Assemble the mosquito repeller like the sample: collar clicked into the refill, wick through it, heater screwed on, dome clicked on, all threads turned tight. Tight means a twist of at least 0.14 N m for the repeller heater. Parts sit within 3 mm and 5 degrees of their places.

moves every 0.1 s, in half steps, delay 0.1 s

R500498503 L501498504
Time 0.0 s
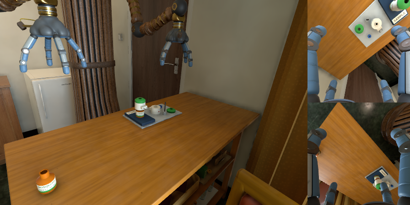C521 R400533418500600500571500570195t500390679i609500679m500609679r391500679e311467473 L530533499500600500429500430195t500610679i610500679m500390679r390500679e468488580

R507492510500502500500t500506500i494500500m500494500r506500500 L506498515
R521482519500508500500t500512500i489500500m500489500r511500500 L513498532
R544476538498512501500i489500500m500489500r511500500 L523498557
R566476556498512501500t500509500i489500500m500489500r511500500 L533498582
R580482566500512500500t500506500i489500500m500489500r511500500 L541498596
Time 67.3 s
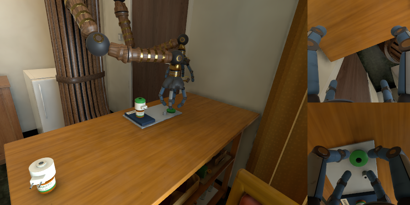C521 R529597487500600500474500403067t500457678i544500679m501544679r457500679e430512456 L550573569500600500458500409195t500610679i610500679m500390679r390500679e454533596

R497508500500450500500e512484486
R497518500500462500500e513488491
R498526497e510496503
R497526500e507500510
R497520500e506500508
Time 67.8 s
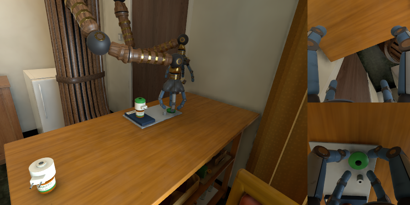C521 R529602486500600500499500400067t500457678i544500679m501544679r457500679e432511454 L550573569500600500458500409195t500610679i610500679m500390679r390500679e454534596

R498514501e505500507
R497508502e503498505
hold
hold
hold
hold
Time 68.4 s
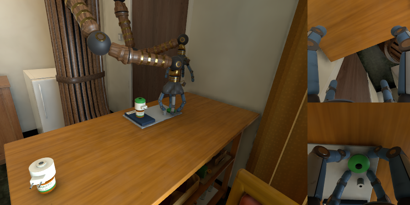C521 R529605486500600500499500400067t500457678i544500679m501544679r457500679e432511456 L550573569500600500458500409195t500610679i610500679m500390679r390500679e454533596

R499498498
R498498497
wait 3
Rt500504500i495500500m499495500r505500500
hold
Ri495500500m500495500
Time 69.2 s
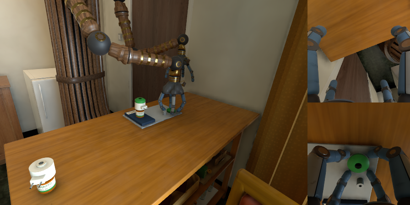C521 R529605486500600500499500400066t500457678i543500679m500543679r457500679e432511456 L550573569500600500458500409195t500610679i610500679m500390679r390500679e454533596

Rt500504501i495500500m500494500r505500500
Rt500504500i495500500m500495500r505500500
Rt500504500i495500500m500494500r505500500
Rt500502499i497500499m500496499r503500499
Rt500506497i491500496m500490496r509500496
Rt500511495i485500493m500484492r515500493
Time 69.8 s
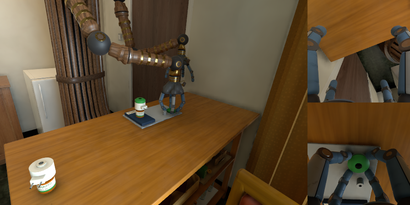C521 R529605486500600500499500400054t500462679i537500680m500536680r463500680e432511456 L550573569500600500458500409195t500610679i610500679m500390679r390500679e454533596

Rt500512495i483500493m500483492r516500493
R497488500i484500493
R497468500
R489446488m501485494
R478428472
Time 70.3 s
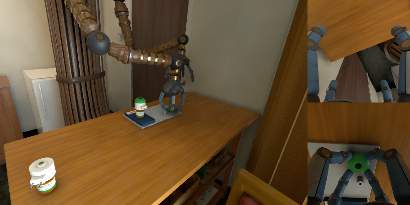C521 R529603486500600500499500400052t500463678i536500678m500535678r464500678e431511455 L550573569500600500458500409195t500610679i610500679m500390679r390500679e454533596

R462428453e462498456
R450438435e450498450
R442450424e443502454
R439462420e440504459
R438470419e439504462
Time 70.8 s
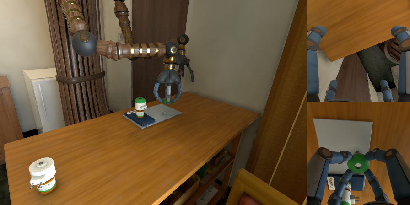C521 R520586474501600500499500400052t500463678i536500678m500535679r464500678e417512443 L550573569500600500458500409195t500610679i610500679m500390679r390500679e454533596

R437474417e439502465
R436478416e438500468
R436482416e439496472
R436486416e440496474
R436488416i485499494e440494474
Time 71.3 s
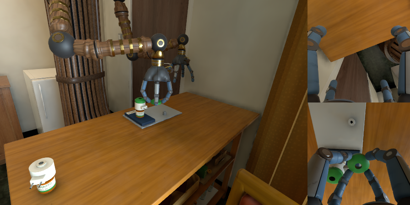C521 R502578449501600500499500400052t500463678i536500678m500535679r464500678e398514434 L550572569500600500458500409195t500610679i610500679m500390679r390500679e454533596

R436488416e441492475
R436490416e444490476
R436492416e445488477
R436492416e447486481
R437492417e450484481
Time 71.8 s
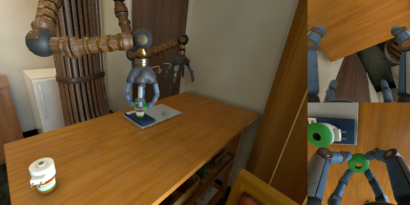C521 R484575425501600500499500400052t500463678i536500678m500535679r464500678e380512429 L550573568500600500458500409195t500610679i610500679m500390679r390500679e454534596

R437494417e453484482
R437496417e453484482
R437496417e456482482
R437498417e460480484
R437498417e462480485
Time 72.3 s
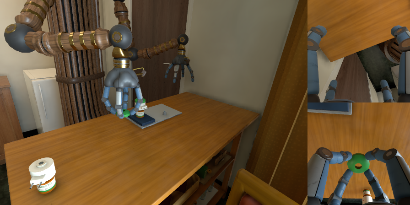C521 R467574402500600500499500400052t500463678i536500678m500535679r464500678e365508424 L550573568500600500458500409195t500610679i610500679m500390679r390500679e454534596

R438500419e465480485
R437500417i485498494r516502494e468478486
R437500417e471478486
R437502417e474478484
R437502417e479478483
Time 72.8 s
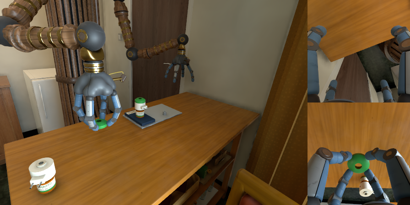C521 R450575378500600500499500400052t500463678i536499678m500535679r464500679e354503421 L550572568500600500458500409195t500610679i610500679m500390679r390500679e454533596

R438504419e484476484
R437506417e486476483
R438508419e490476482
R440510422e496478483
R446510430e501480484
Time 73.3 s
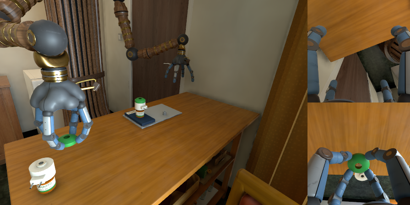C521 R432577355500600501499501400052t500463678i536499679m500535679r465500679e349496417 L550573568500600500458500409195t500610679i610500679m500390679r390500679e454533596

R457512445e505486487
R472512463e509492491
R486508483e508496494
R495502496i484500493r515500493
R497498502
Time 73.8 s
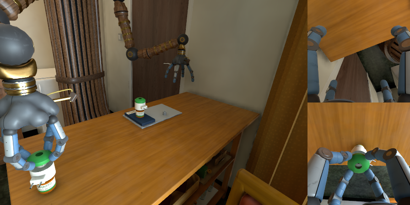C521 R422581341500600501499501400052t500463678i536499679m500535679r465500679e349493414 L550572568500600500458500409195t500610679i610500679m500390679r390500679e454533596

hold
hold
hold
hold
R502496506
hold
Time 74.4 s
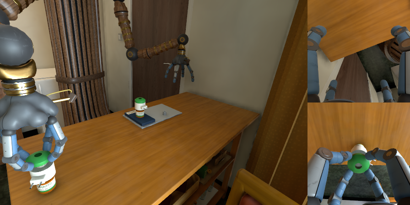C521 R422581341500600500499500400052t500463678i536499679m500535679r464500678e349493414 L550572568500600500458500409195t500610679i610500679m500390679r390500679e454534596

hold
hold
R498504501t500515494i479499491m500480491r521501491
R498512501i478499490m500478490r522501490
R500514503t500516493i477499489
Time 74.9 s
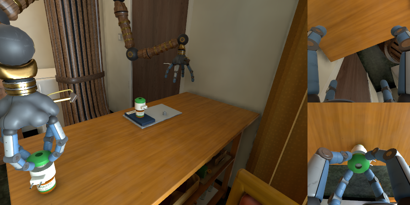C521 R422582341500600500499500400051t500464678i536499679m500535679r465500678e349493414 L550572568500600500458500409195t500610679i610500679m500390679r390500679e454534596

R500512503
R500518503
R498524504
R496528505
R496534505i478500490m500477489r522500490
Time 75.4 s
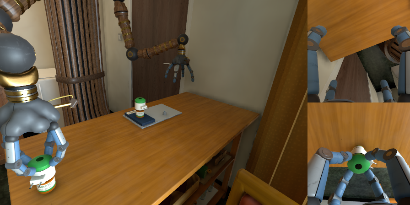C521 R422586341500600500499500400051t500464678i535500678m500535678r465500678e351495414 L550572569500600500458500409195t500610679i610500679m500390679r390500679e454533596

R498534504
R498530504
R498512504
R500494503e498494497
R500488503500500500500e497490495
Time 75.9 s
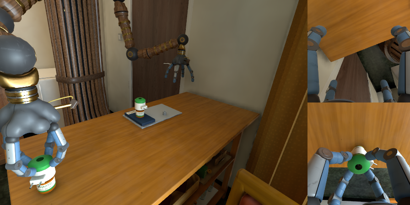C521 R422586341500600500499500400051t500464678i536500678m500534677r465500677e351495415 L550573569500600500458500409195t500610679i610500679m500390679r390500679e454533596

R500484503e499492496
R499482506
hold
hold
hold
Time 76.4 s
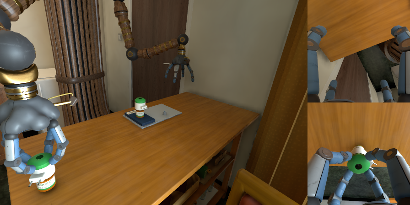C521 R422584341500600500499500400051t500464678i536500678m500535678r465500678e350494414 L550572568500600500458500409195t500610679i610500679m500390679r390500679e454533596

hold
hold
hold
R500502503t500512495i483500493m501483493r517501493
R500508503t500504499i494500498m500494498r506500498
